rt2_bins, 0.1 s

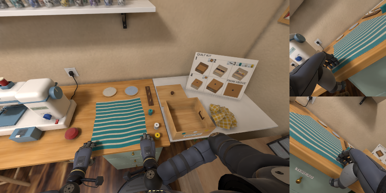R 340 -34 -2, 42 0 -91, 91 0 42, 60, tips 15 10 125, 21 85 125, 4 85 125, -12 85 122, -28 87 109. L 339 247 -1, 42 0 -91, -91 0 -42, 56, tips 15 -12 124, 21 -83 125, 4 -83 125, -12 -83 122, -28 -84 109. Base. Head -8 48. Camera 126 -11 658, 67 -9 -74, -14 -99 0

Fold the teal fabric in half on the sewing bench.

0 127 128 127 128 121 128 98 128 129 128 128 128 128 128 128 128 128 126 128 128 126 128 128 128 127 127 121 128 109 128 128 128 128 128 128 128 128 128 128 128 128 128 128 128 128 128 128 128 128
